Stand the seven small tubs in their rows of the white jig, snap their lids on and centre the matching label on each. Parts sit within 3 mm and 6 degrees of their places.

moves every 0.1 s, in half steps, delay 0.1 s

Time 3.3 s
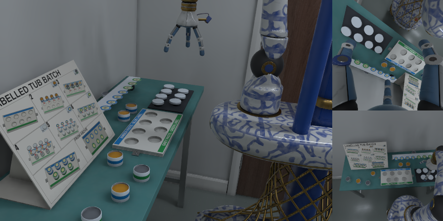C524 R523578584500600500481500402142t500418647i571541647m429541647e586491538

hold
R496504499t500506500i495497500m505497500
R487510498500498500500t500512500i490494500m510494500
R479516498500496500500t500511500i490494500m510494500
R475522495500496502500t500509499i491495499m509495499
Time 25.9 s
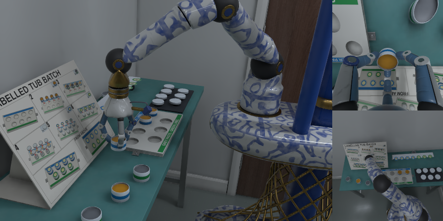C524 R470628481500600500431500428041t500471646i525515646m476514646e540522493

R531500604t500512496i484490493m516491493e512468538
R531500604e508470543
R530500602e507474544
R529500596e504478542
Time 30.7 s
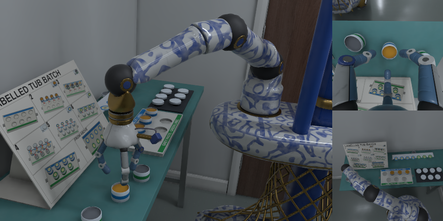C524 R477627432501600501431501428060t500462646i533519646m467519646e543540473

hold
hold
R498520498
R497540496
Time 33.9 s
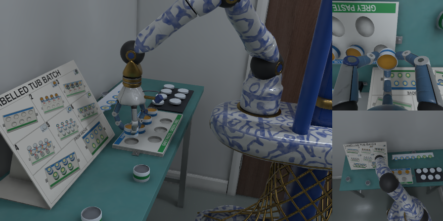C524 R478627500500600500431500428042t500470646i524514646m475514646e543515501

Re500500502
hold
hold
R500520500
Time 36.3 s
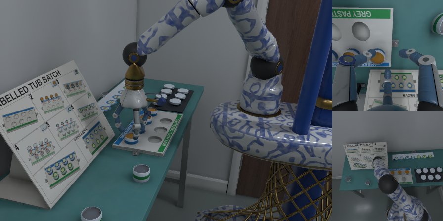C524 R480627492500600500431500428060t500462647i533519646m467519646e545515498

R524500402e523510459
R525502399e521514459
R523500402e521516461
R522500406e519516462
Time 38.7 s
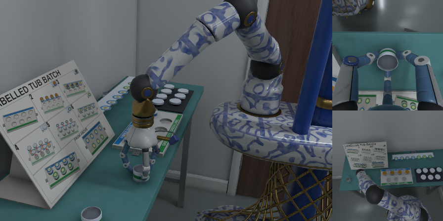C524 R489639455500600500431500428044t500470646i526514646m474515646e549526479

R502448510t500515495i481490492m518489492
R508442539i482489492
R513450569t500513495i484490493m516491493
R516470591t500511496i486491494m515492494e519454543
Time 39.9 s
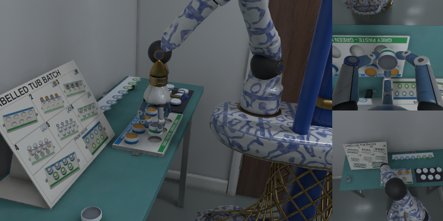C524 R498627506500600500431500428042t500471646i525514646m474515646e555505504

R517500597t500508497i490494496m510494496e498488541
R513500579e496492533
R511500555i491494497e498494523
R506500529t500509497i490494496e498498511
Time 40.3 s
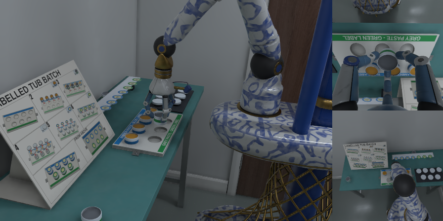C524 R502627525500600500431500428042t500471646i525514646m474515646e554502514

Rt500510497i489493496m511493496
Rm512493496
hold
R500502500m511493496
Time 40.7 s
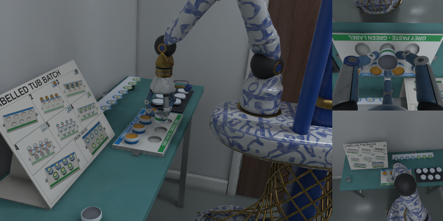C524 R502627528500600500431500428042t500471646i525514646m474515646e554502515

R500518500
R500536502
R500542502t500509497i490494496m510494496
R500536500t500508497
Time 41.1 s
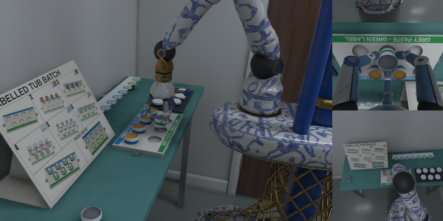C524 R502632528501600501431501428042t500471646i525514646m474515646e551504515

R500526500
R500518500t500506498i492496497m507495497
R500510500t500502499i497499499m502498499
R502504500t500499500i501500500m500501500
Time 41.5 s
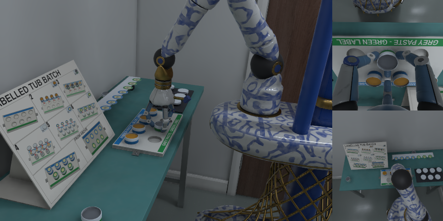C524 R502638528500600500431501428043t500470646i525514646m474515646e546507515

Rt500499500i501500500m499501500
R500500500t500498500i502501500m499501500
Rt500498500i502501500m498501500
Rt500494500i505503500m495503500
Rt500494500i506503500m495503500
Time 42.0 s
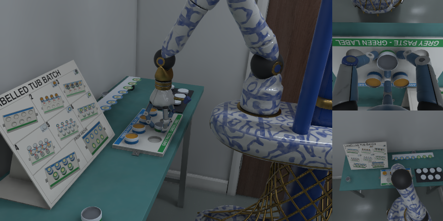C524 R502638528500600500431501428048t500468646i527515646m472516646e546507515

Ri505503500
R500482500m498501500
R500458500i501501500
R502446500
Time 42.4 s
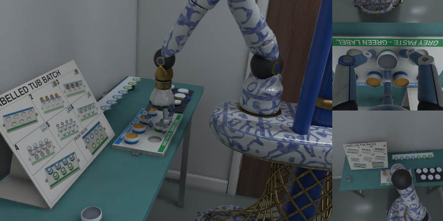C524 R502637528500600500431500428060t500462646i533519646m468519646e547506515

R500448502
R500464502
R500484500
Re503500493
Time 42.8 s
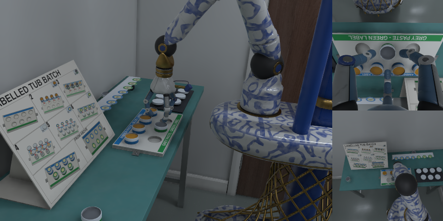C524 R502626528500600500431500428060t500462646i533519646m467519646e555501516

hold
hold
hold
B501503500
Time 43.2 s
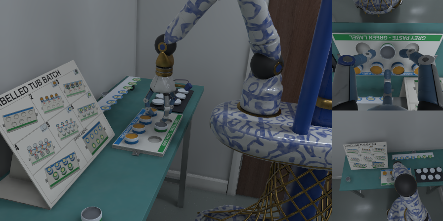C524 R502626528500600500431500428060t500462646i533519647m467519646e555502516

B502512500
B504524500
B505534500
B507541500
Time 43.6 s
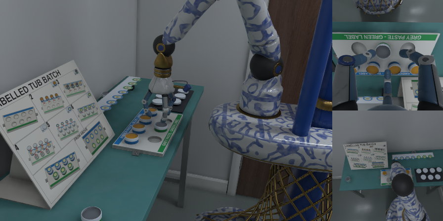C524 R500626523500600500431500428060t500462646i533519647m467519646e553502510

B508545501
B508548501
B507547500
B507543500
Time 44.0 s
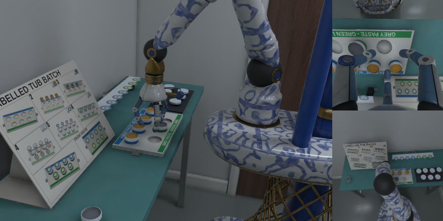C524 R494626504500600500431500428060t500462646i533519647m467519646e546502492

B506535500
B504525500
B502514500
hold
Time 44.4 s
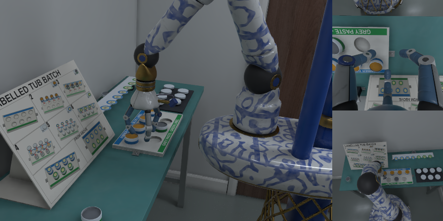C524 R488626489500600501431501428060t500462646i533519646m467519646e541502477

hold
hold
hold
R493500473
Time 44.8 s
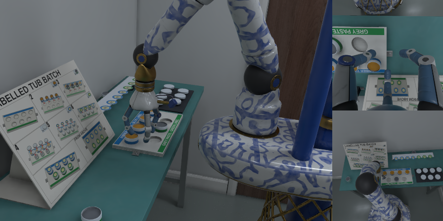C524 R488626488500600500431500428060t500462646i533519646m467519646e541502476

R483500444
R476500421
R472500408
R470500398
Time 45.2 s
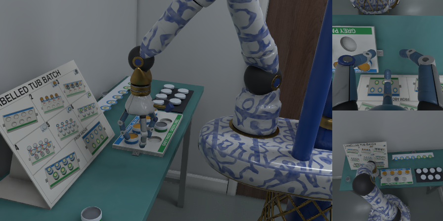C524 R485626477500600501431501428060t500462646i533519646m467519646e540503471

R470500398e494524448
R470500398
R470500398
R468500398
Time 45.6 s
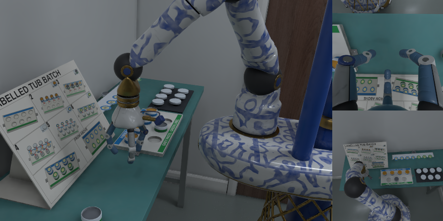C524 R478626455501600501431501428060t500462646i533519647m467519646e539509459

R468500398
R468500398
R470500398e489544453
R470500400e489548453
